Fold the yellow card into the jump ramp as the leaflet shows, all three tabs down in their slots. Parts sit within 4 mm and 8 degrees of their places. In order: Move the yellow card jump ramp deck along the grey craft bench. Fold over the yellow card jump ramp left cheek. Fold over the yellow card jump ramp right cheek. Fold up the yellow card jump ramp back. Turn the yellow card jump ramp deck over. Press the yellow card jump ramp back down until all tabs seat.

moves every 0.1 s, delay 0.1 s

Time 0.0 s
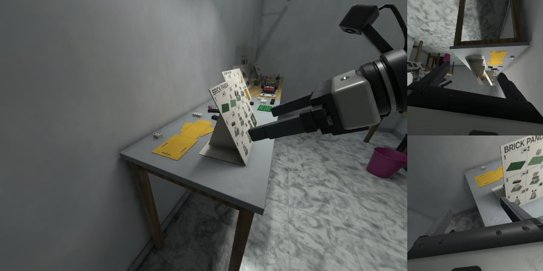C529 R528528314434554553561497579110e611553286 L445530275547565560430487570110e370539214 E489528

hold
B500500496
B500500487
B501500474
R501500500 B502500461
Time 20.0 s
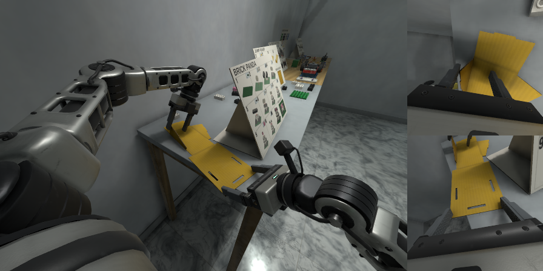C536 R525584316451558565579500561110e594580229 L472581373463588472570547553066e443527338 E538536

L498495499499500502540e502492499
L500489501499500501530e504487499
L501477501e504481497
L499465500500500500500e502476496
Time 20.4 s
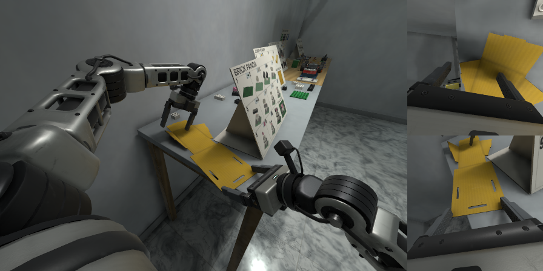C536 R525584316451558565579500561110e594580229 L472578373462588471570548553110e443523337 E538536

L498473499504500495500e486482492
L496491498508500489500e469494490
L495501497510500486500e461501488
L496502497511500486500
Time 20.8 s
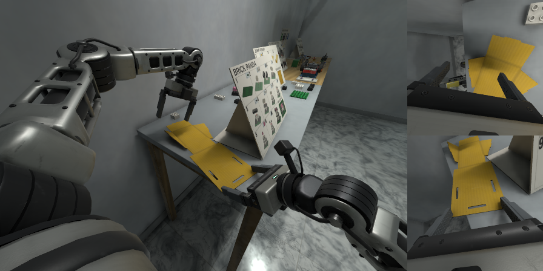C536 R525584316451558565579500561110e594580229 L471568372469592477574539555110e437517334 E538536

L497502497511500486500
L496502497510500486500
L496501497510500486500
L497504497510500486500
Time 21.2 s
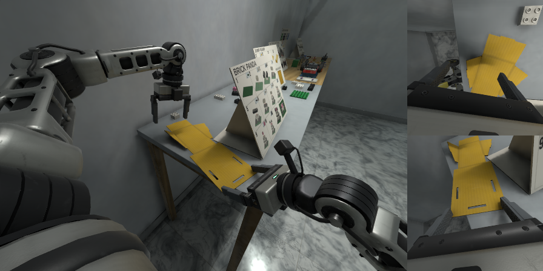C536 R525584316451558565579500561110e594580229 L469569371489599492579513560110e421520328 E538536

L498518498506500491500
L499532499
L500527500
L500511500
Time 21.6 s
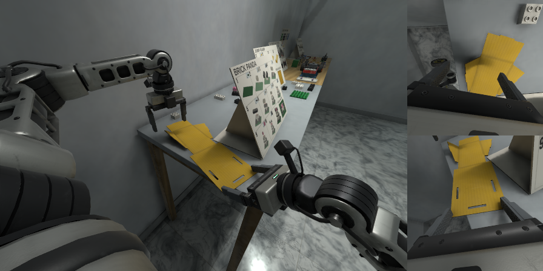C536 R525584316451558565579500561110e594580229 L468575370502600502580497560110e412527323 E538536

hold
hold
L505509502500501500500
L510518503500503500500
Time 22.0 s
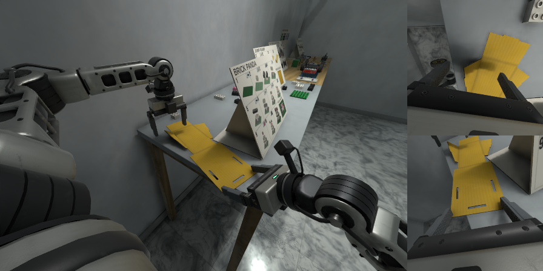C536 R525584316451558565579500561110e594580229 L468578370502600501580497560110e412527323 E538536

L508519502
L503515500
L500513499500500501500
L499512500499500501496
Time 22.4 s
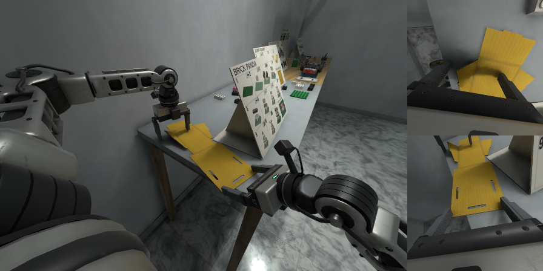C536 R525584316451558565579500561110e594580229 L471585370502600501581498558110e414527325 E538536

L500509501499500501500
L501509501
L501509501499500502496
L501509501498500502500
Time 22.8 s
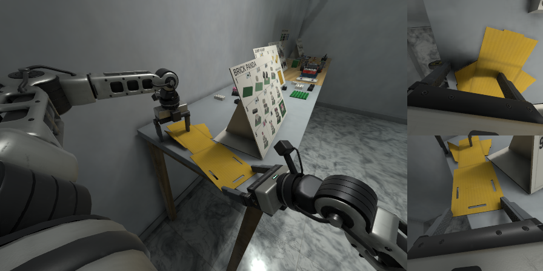C536 R525584316451558565579500561110e594580230 L472586371502600502581497558106e414528326 E538536

L500508500497500503496
L500506500496500505500
L499504500493500509496
L500502500491500511500e524488513
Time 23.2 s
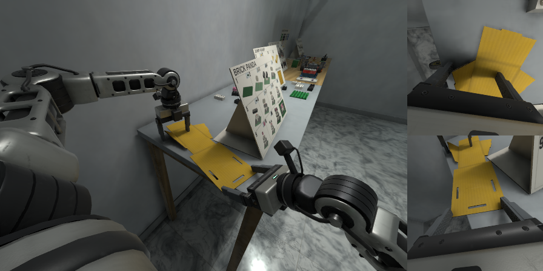C536 R525584316451558565579500561110e594580230 L472586371500600501581499558097e416527326 E538536

L499501500491500512496
L500501500492500511500
L499501500493500510496
L499501500493500510500
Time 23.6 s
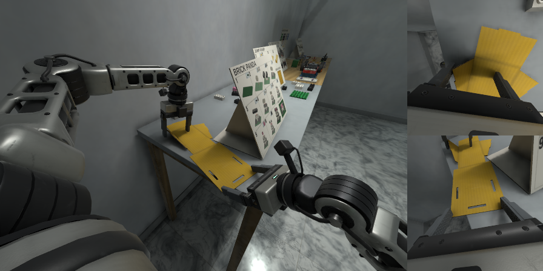C536 R525584316451558565579500561110e594580229 L473584372488599491580515557089e425523331 E538536

L499501500493500509500
L500502501494500509496
L500503501494500508500
L499503500494500508496
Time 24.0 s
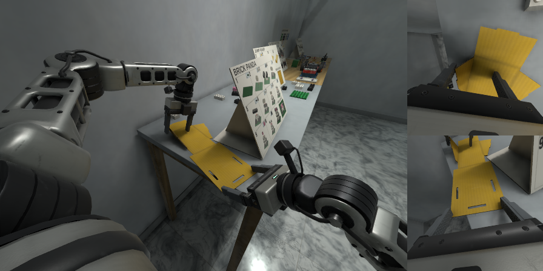C536 R525584316451558565579500561110e594580229 L474582372477596484578528556081e433521334 E538536

L499503500495500508500
L499503500495500508496
L500503500494500507500
L500502500494500507496
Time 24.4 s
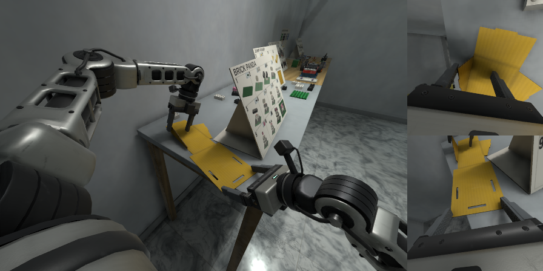C536 R525584316451558565579500561110e594580229 L474582373469593478575538554073e439521336 E538536

L500503500495500507500
L500503500496500506496
L499503500497500504500
L498503500498500502496
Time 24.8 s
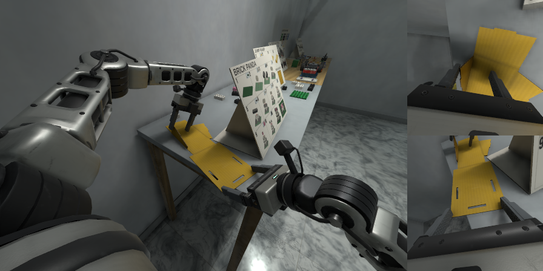C536 R525584316451558565579500561110e594580229 L475581373463589473572546552066e446521337 E538536

hold
hold
L499495500499500501540
L499485500499500501540
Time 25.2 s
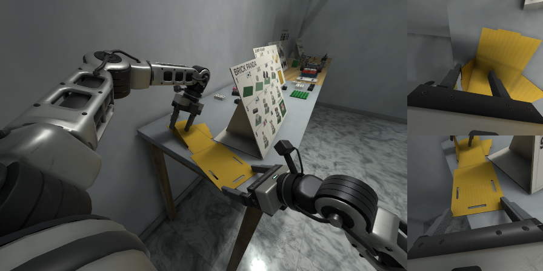C536 R525584316451558565579500561110e594580229 L475581373462588472572547551062e447521338 E538536

L500472500500500501530
L500463500501500500500
L498473499504500494500
L495492499508500489500
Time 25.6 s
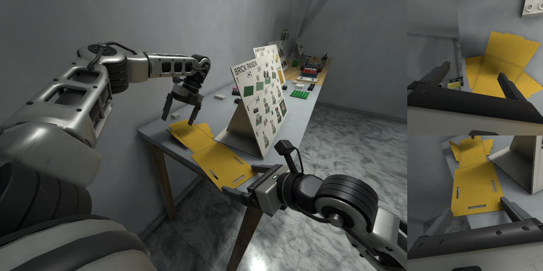C536 R525584316451558565579500561110e594580229 L475572373461588472571548551110e446517336 E538536

L493502498510499486500
L494502498510499485500e460502487
L495502498510499486500
L495502498510499486500
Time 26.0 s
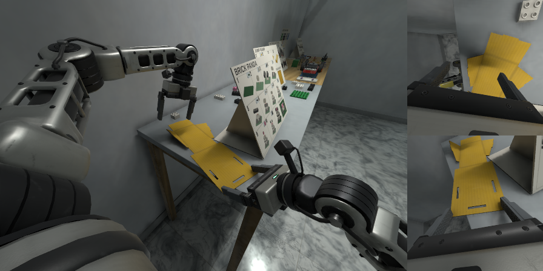C536 R525584316451558565579500561110e594580229 L472568372479597485578526557110e431517332 E538536

L494501498510500486500
L494503498510500486500
L497518499506499491500
L499532500
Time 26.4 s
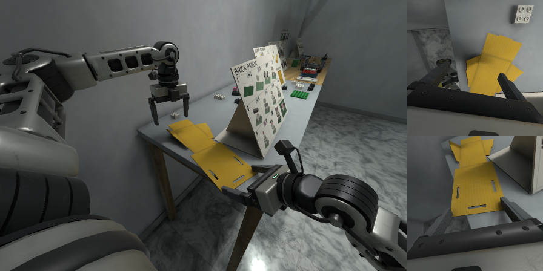C536 R525584316451558565579500561110e594580229 L470569371499600500580501559110e416522325 E538536

L500527500
L500511500
L500502500
hold
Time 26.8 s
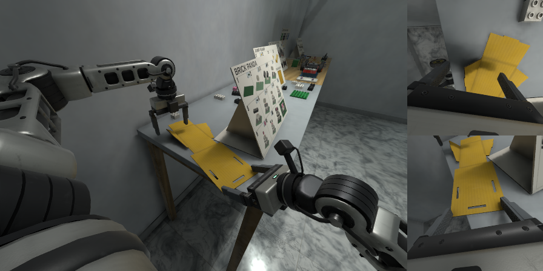C536 R525584316451558565579500561110e594580229 L470578371502600501580497560110e413526324 E538536

hold
hold
L503509504500503500500
L506517507500505500500
L505519506500504500500
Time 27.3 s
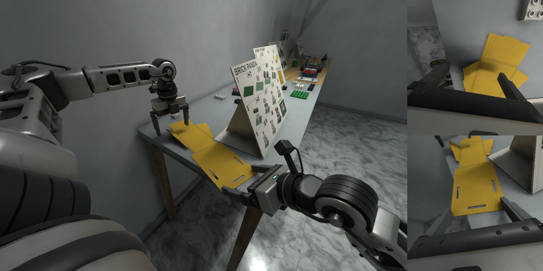C536 R525584316451558565579500561110e594580229 L471581372502600501582497558110e414526325 E538536

L501515502
L499513500500500501500
L500512500499500501496
L501509501499500501500
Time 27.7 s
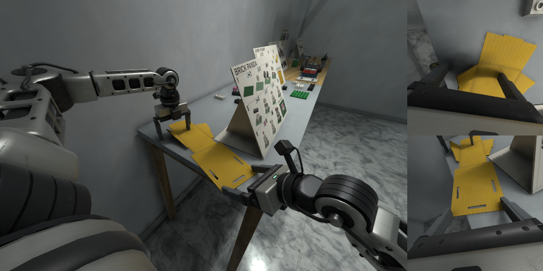C536 R525584316451558565579500561110e594580230 L471586373502600502583498556109e416527326 E538536

L501509501499500502496
L501509501
L501508501498500502496
L501507501497500503500
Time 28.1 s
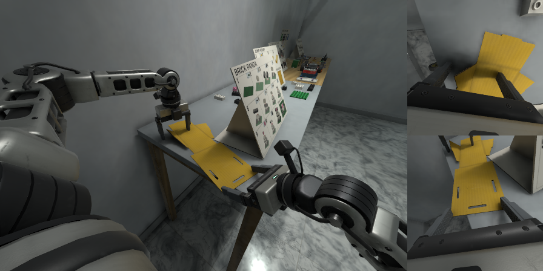C536 R525584316451558565579500561110e594580230 L472586374502600502583497556099e416527327 E538536

L500506500496500505496
L500504500494500509500e519490510
L499502500492500512496
L500501500491500512500
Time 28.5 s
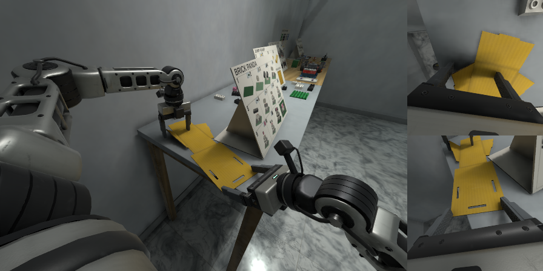C536 R525584316451558565579500561110e594580230 L473585374496600498583505556089e420524329 E538536

L499501500492500511496
L500501500493500510500
L499501500494500509500
L500501500494500509500
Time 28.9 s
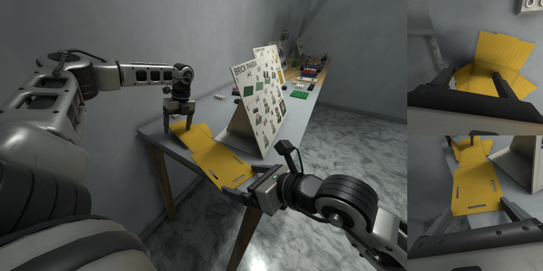C536 R525584316451558565579500561110e594580230 L474583375483598489581520555084e429521333 E538536

L500501501494500509496
L500502501494500508500
L499503500495500508496
L500503501495500508500
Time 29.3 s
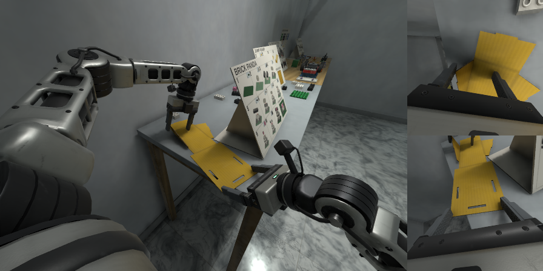C536 R525584316451558565579500561110e594580230 L474582375474595482579532553077e437520335 E538536

L500503500495500508496
L500503501495500507500
L499502500495500507496
L500502500495500506500
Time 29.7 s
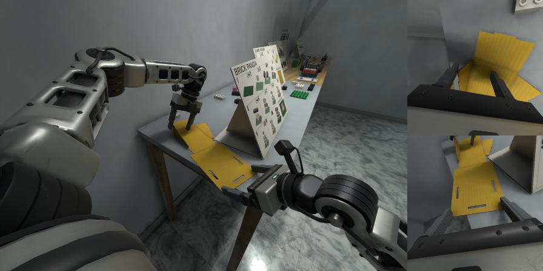C536 R525584316451558565579500561110e594580230 L475581376466591477576541551069e444520337 E538536

L500503500496500506496
L500503500
L499503500498500503497
hold
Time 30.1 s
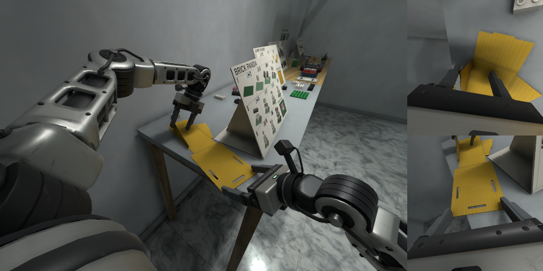C536 R525584316451558565579500561110e594580229 L476581376461588474573547549062e449520338 E538536

L498503499499500501500
hold
hold
L499495500499500501540
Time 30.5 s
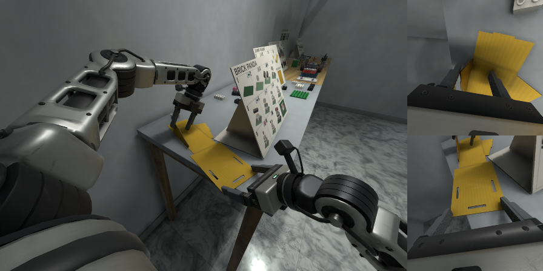C536 R525584316451558565579500561110e594580229 L476581376461588474573547549062e450520338 E538536

L499485500499500501540
L500471500500500500533
L500463500
L497474498504500495500
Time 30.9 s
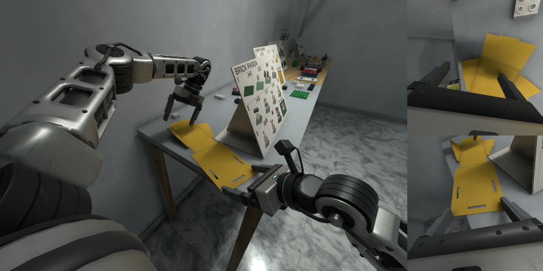C536 R525584316451558565579500561110e594580229 L475574376460588473573548549109e449518337 E538536

L496492497508500489500
L494501497509499485500
L495502497510499485500e459500488
L496502497510499485500
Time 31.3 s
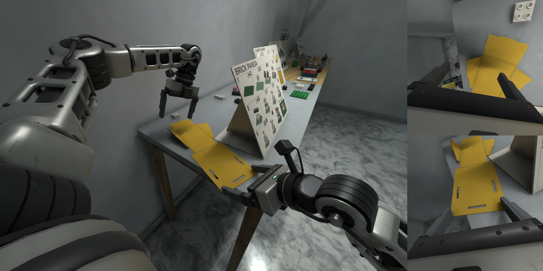C536 R525584316451558565579500561110e594580229 L473568374476596483579529554109e437515334 E538536

L496501496510499485500
L495501496510499485500
L496504497509499487500
L497519498505500492500
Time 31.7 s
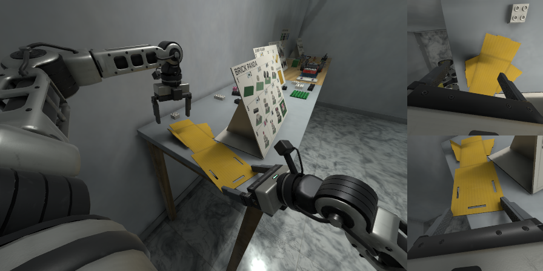C536 R525584316451558565579500561110e594580229 L472569373497600499582503558109e420519328 E538536

L499532500
L500526500
L500511500500500500500
L500502500
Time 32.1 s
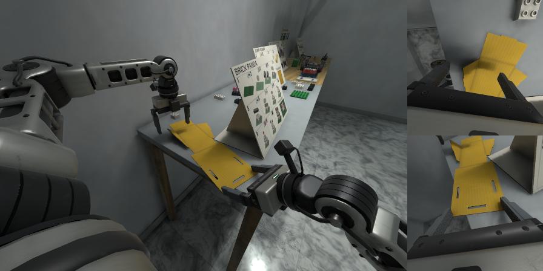C536 R525584316451558565579500561110e594580229 L471578372502600501582498557109e415524325 E538536

hold
hold
L502509503500502500500
L503517504500503500500
L502519503
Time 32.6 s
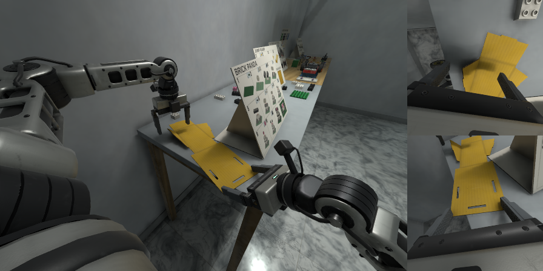C536 R525584316451558565579500561110e594580229 L472579373502600502582497557109e415524326 E538536

L500516501
L500513500
L500511500499500501496
L501509501
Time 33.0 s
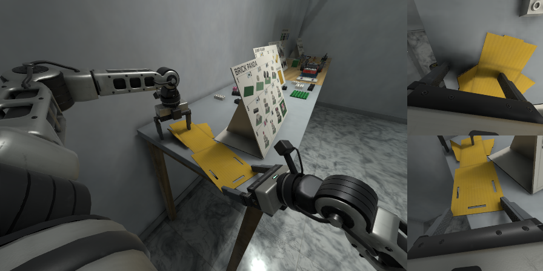C536 R525584316451558565579500561110e594580229 L472586374502600502583497555109e416526326 E538536

L502509501
L501509501498500502496
L501508501
L500507500497500503496
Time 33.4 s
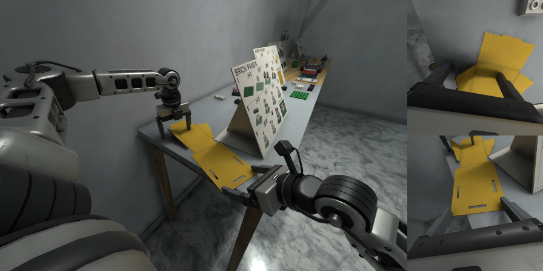C536 R525584316451558565579500561110e594580230 L473586374502600502583497555100e417526327 E538536

L501506500496500505500
L500504500494500509496
L500501500492501512500e525489512
L499501499492501512496
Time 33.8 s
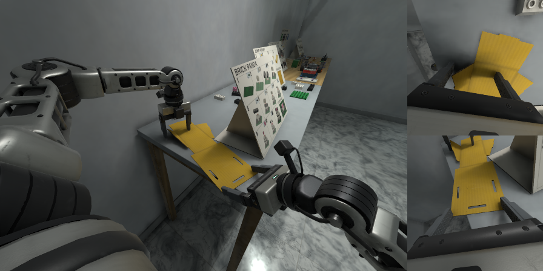C536 R525584316451558565579500561110e594580230 L473585375498600499583503556091e420524329 E538536

L500501500492500511500
L499501500493500510496
L500501500493500510500
L499501500494500509500
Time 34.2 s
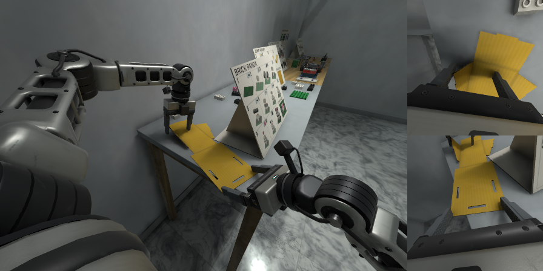C536 R525584316451558565579500561110e594580229 L474584375484598490582519554084e430521333 E538536

L500501500494500508496
L500502500494500508500
L500503500494500508496
L500503500495500508500
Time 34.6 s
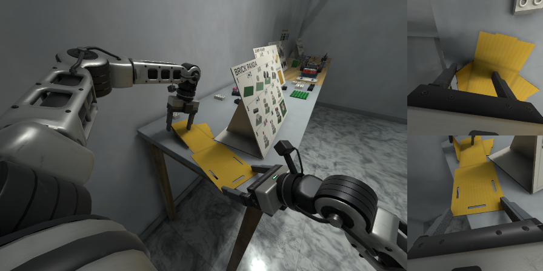C536 R525584316451558565579500561110e594580229 L475582376475595483579530552079e438520335 E538536

L499502500495500508496
L500502500495500508500
L500502500495500507496
L500502500496500506500
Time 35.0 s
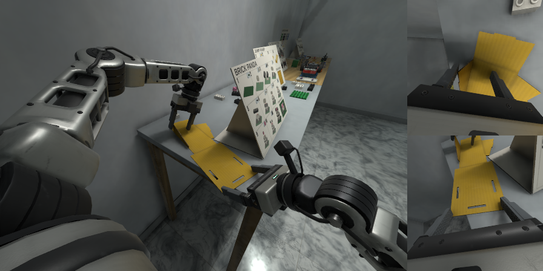C536 R525584316451558565579500561110e594580229 L475582376466591478576540550071e445520337 E538536

L500502500496500506496
hold
hold
hold
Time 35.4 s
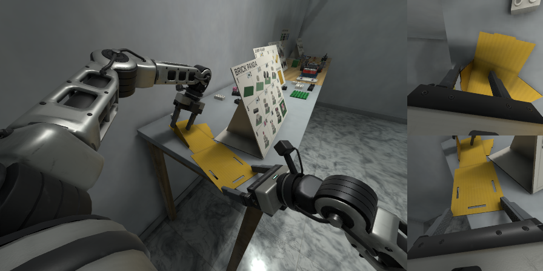C536 R525584316451558565579500561110e594580229 L476581376460588474573547549063e450520338 E538536

hold
L500503500496499505500
L500503499494498508503
L501504500496499506503
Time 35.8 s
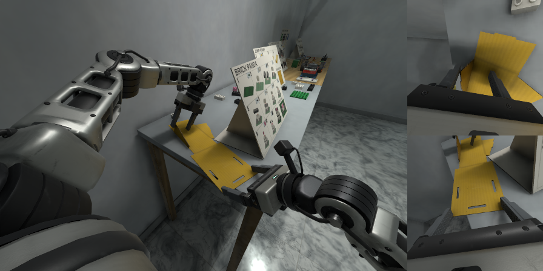C536 R525584316451558565579500561110e594580229 L476581376457586471571552548064e452521338 E538536

L503506502498500503491
L504508503
L506509504499500500478
L506509504500500499500
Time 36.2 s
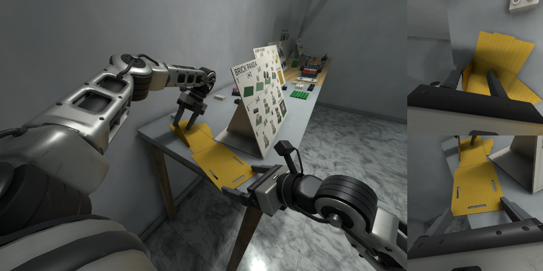C536 R525584316451558565579500561110e594580229 L477581377454583469569555547043e458523339 E538536

L505507504502500498494
L505508504504500495500
L504508503506500491496
L504509503507500489500
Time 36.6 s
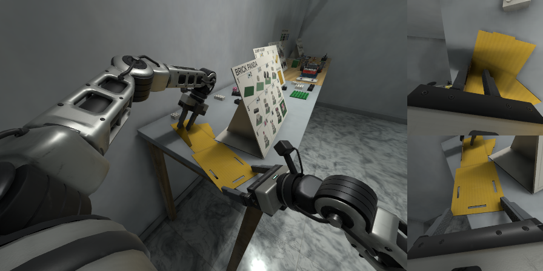C536 R525584316451558565579500561110e594580229 L479583378458586472571551549029e459523339 E538536

L503509503507499489500e476493497
L504509503507499489500
L503509503507500490497
L503510503507500490500
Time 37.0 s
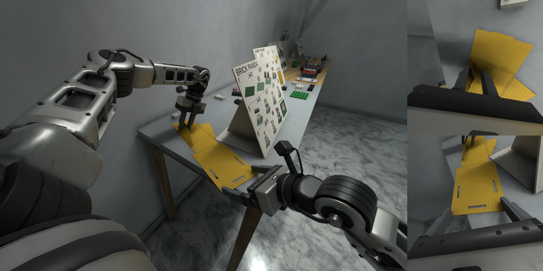C536 R525584316451558565579500561110e594580230 L480584379472594480577535553025e449520338 E538536

L503509503507500489500
L503510504508500488500
L503511504508500488500
L502511503506500492497
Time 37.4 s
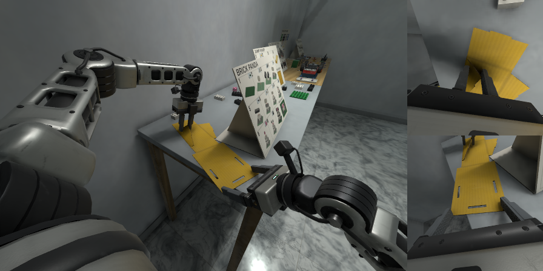C536 R525584316451558565579500561110e594581230 L481585379484598489581520555027e439520336 E538536

L501510502503499496500
L501511502502499497496
hold
L501511502501500498506
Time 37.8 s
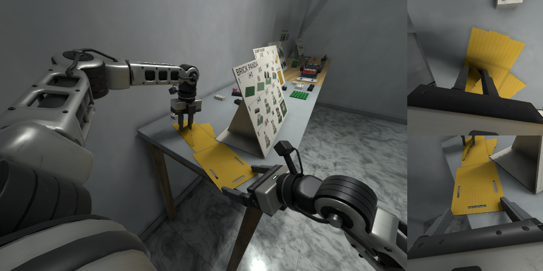C536 R525584316451558565579500561110e594581230 L481585380490599493582512556029e434521335 E538536

hold
L501511502502499498500
hold
hold
